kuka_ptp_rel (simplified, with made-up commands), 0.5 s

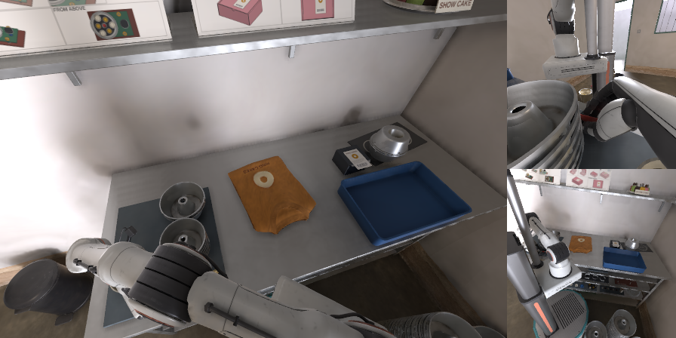R joints -97 66 62 -117 -146 109, 37 447 894, 46 -47 -75, -54 -82 18, 15, tips 22 49 177, 34 84 178, 10 86 179, -14 57 94, -31 56 85. Torso joints 584. Base. Head 26 50. Camera 8 193 1645, 58 28 -77, 44 -90 0

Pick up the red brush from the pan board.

PTP_REL {A1 0.01, A2 0.07, A3 -0.11, A4 0.13, A5 -0.17, A6 0.13}
GRIP(0.0)
SET_index({index_x 0.3, index_y 1.2, index_z 0.4})
SET_middle({middle_x 0.0, middle_y -3.8, middle_z -0.2})
